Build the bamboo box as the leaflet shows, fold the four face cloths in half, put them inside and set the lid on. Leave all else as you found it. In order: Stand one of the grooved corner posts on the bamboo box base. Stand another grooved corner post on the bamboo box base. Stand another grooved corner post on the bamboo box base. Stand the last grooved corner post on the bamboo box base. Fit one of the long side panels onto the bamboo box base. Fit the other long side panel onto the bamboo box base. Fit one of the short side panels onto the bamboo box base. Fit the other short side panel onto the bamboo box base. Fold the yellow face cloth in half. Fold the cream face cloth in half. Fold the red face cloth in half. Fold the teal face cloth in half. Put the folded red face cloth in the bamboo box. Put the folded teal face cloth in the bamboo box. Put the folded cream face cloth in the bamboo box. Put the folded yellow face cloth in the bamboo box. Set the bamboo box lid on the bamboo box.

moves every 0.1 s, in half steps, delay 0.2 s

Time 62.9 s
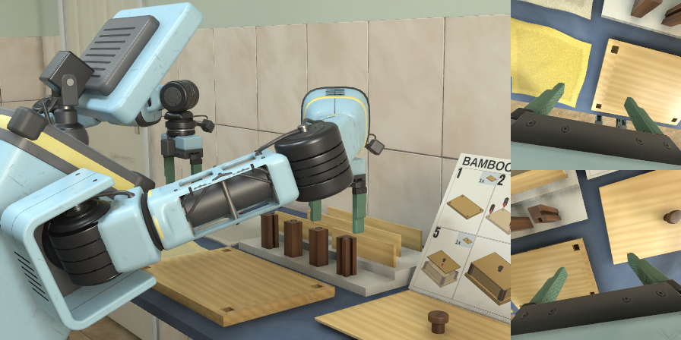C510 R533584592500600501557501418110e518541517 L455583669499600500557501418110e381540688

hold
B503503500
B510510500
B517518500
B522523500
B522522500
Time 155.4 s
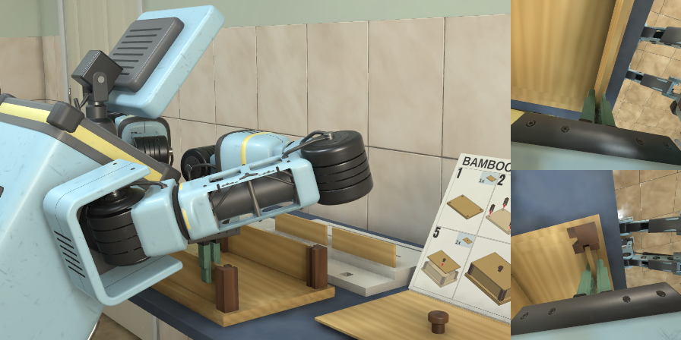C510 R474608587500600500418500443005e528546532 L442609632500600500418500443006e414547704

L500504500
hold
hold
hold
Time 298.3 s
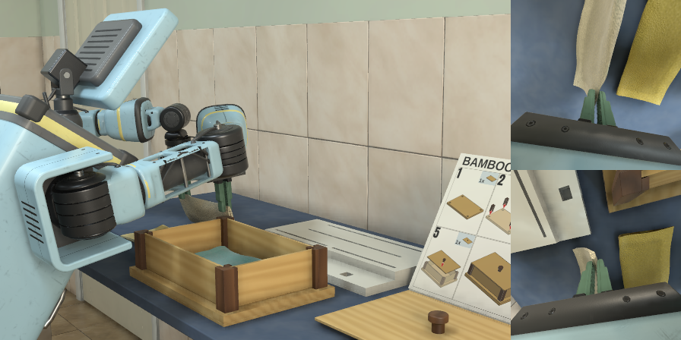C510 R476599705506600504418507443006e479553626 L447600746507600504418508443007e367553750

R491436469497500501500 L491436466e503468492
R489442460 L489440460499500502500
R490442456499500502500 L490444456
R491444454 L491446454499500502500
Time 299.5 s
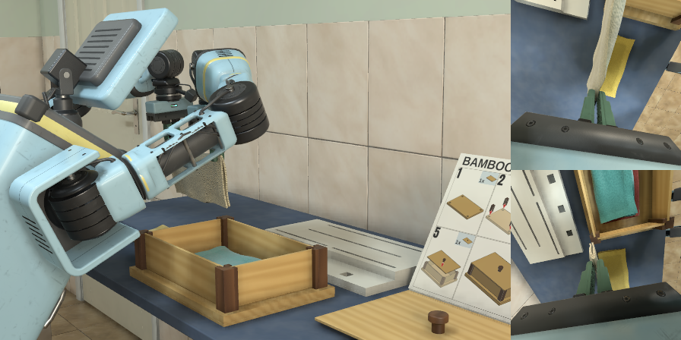C510 R475565675504600503419505442006e489531603 L445566716504600503418505443007e373535743

R535500437497500501500 L536500435497500501500e547482470
R536500435 L535500437e548484468
R536500435499500502500 L535500437499500502500
R535500437 L536500438
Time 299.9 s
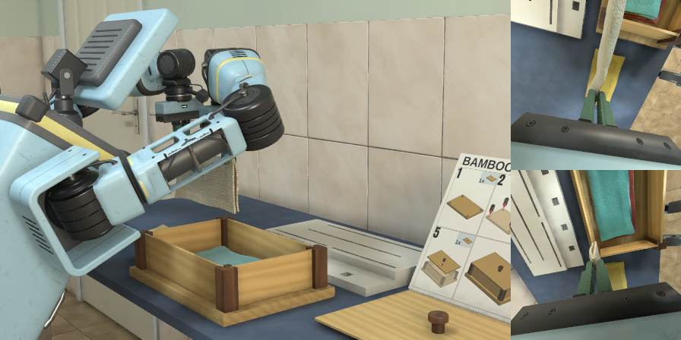C510 R482565661503600501418503442006e496532590 L453566702503600502418504443007e384531737

R535500437 L536502438
R535500437497500501500 L536500438497500501500
R535500437 L535500437e546490456
R537500436498500503500 L535500437e543488454
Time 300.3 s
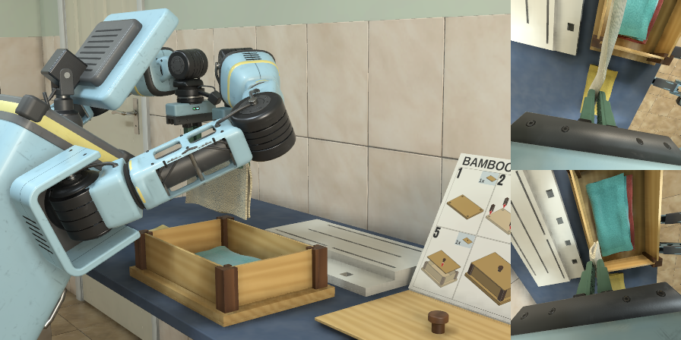C510 R490565647503600501418503442006e500535576 L461566688502600502418503443007e395529729

R536500435 L535500437e544492452
R535500437 L535500437499500502500e543494449
R535500437497500501500 L535500437
R536500435 L536500435
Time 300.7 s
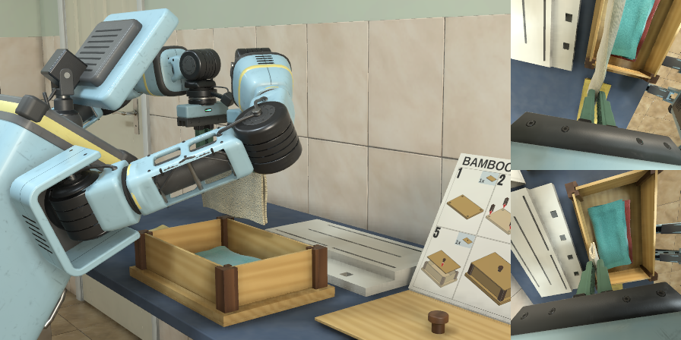C510 R497565633501600501418501442006e502538563 L469566674502600501418502442007e405527719

R533500438 L533500438
R530500448 L530500448
R523500460499500502500e493504465 L523500460499500502500
R514500473 L514500473
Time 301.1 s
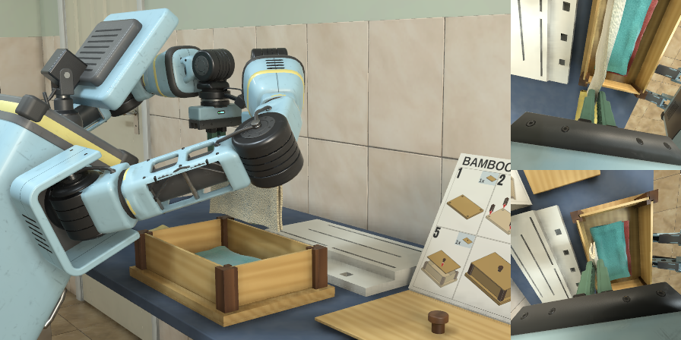C510 R505565619501600500418500442006e501542550 L476566660501600500418501443007e414527707

R509498485 L508500484
R504500493 L504500493
hold
R500500500
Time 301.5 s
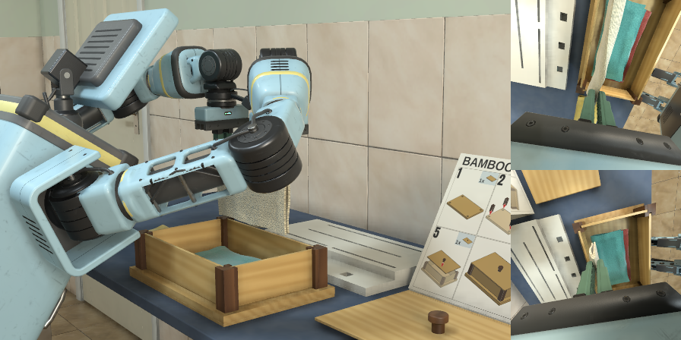C510 R508565614500600500418500442006e500543545 L479566654500600500418500443007e418527700

hold
hold
hold
hold
hold
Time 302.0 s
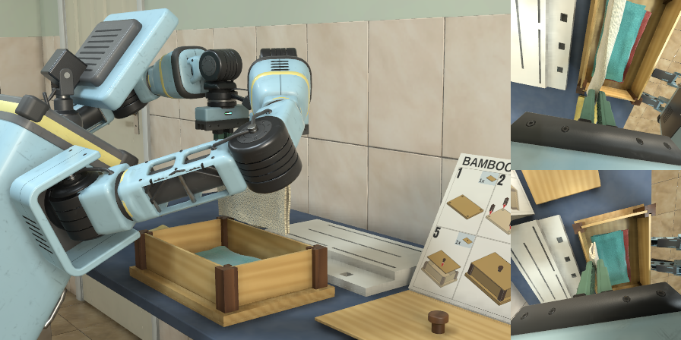C510 R508565613500600499418500442006e500543545 L479566655500600500418500442007e418527700

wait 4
R500506500 L500506500e497496501
R500512500 L500512500
R500524500 L502522501
R501534498 L502534501
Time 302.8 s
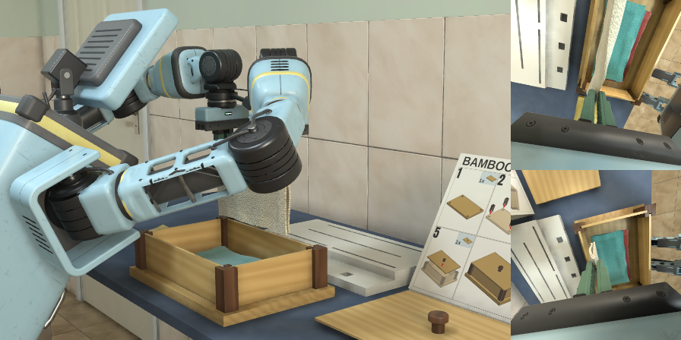C510 R508565613500600499418500442006e500543544 L479567655500600500418500442007e418527700

R503548499 L502548501
R500558500 L500558500
R497560498 L497562498e501522517
R491558492 L493558493
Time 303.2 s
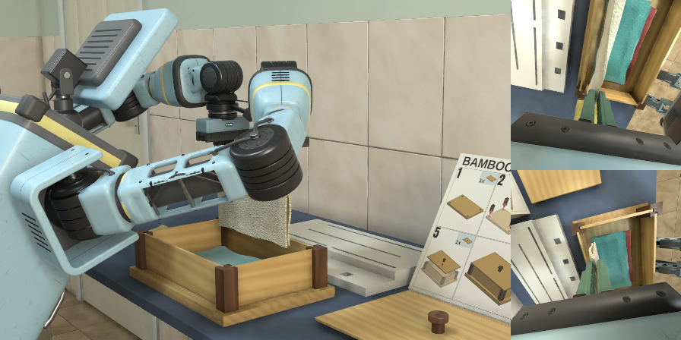C510 R508573613500600499418500442006e501546543 L479574655500600500418500442007e419530702

R477552484 L479552485
R468544476 L467546477
R463540472 L462542474
R463542472e488512467 L463542472
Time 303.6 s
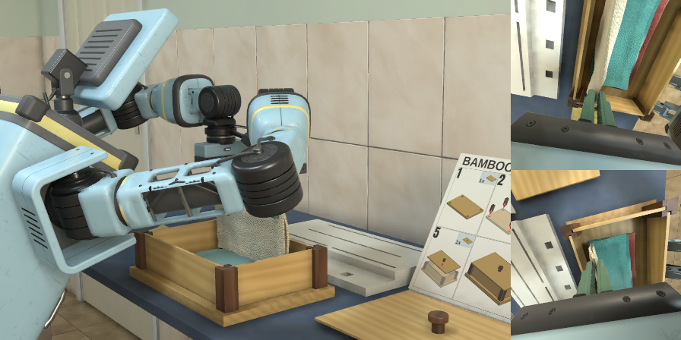C510 R506585612500600499418500442006e501552538 L477587653500600500418500443007e419535705

R463542472 L465542473
R465542473 L464542475e501506503
R465542473 L464544475
R463542472 L465544473
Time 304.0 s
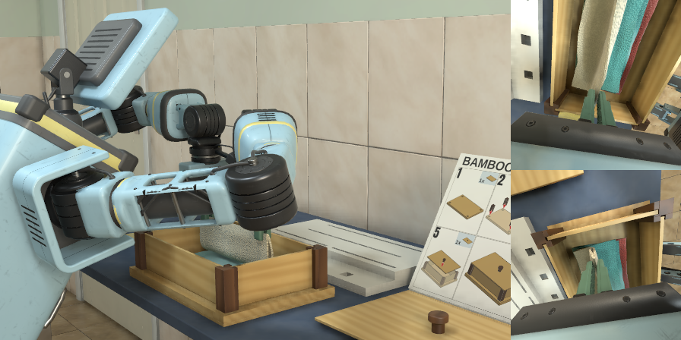C510 R498594606500600499418500442006e498556531 L469596647500600500418500443007e420538707

R465542473 L465542473
R465542473 L465542476
R469534478 L470536479
R476528482 L476528482
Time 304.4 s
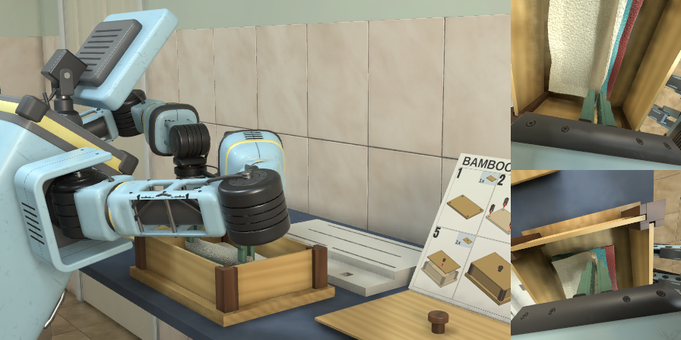C510 R490604600500600499418500442006e495560524 L461606641500600500418500443007e420540707

R486518489 L484518488
R491510492 L490512494
hold
R498502499
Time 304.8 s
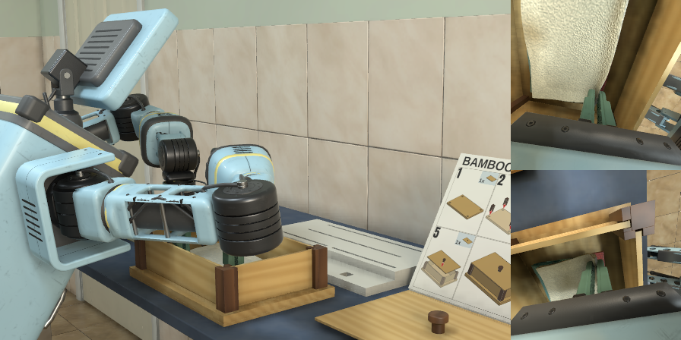C510 R484610596500600499418500442006e493562520 L456612638501600500418500443007e422543706

hold
hold
R500500500500500500519 L500500500500500500519
hold
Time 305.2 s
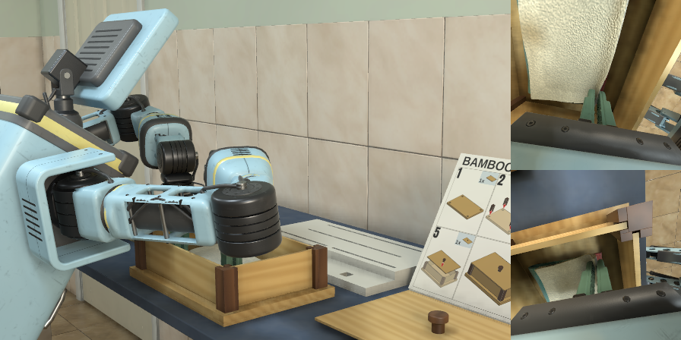C510 R484611596500600499418500442006e493563520 L455612637500600500418500443007e422543706

hold
hold
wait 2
R500492500 L500494500e497492501
R500482500500500500503 L498484499500500500503e497486498
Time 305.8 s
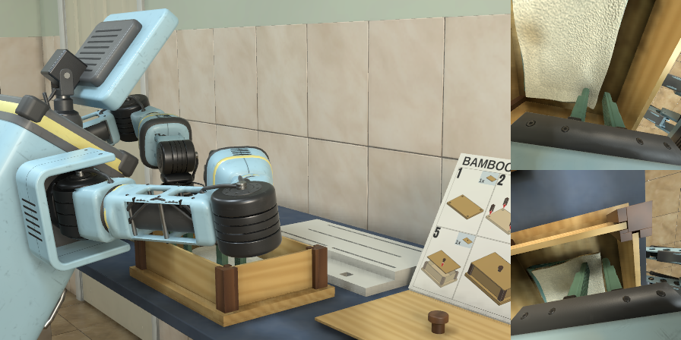C510 R484611596500600499418499442025e493563520 L455612637501600500418500443025e422543706

R498468499 L497468498499500502503e494480499
R497452498499500502506 L497452498499500502504
R499434502 L499434502
R501424510499500502500e508466521 L499424509499500502500
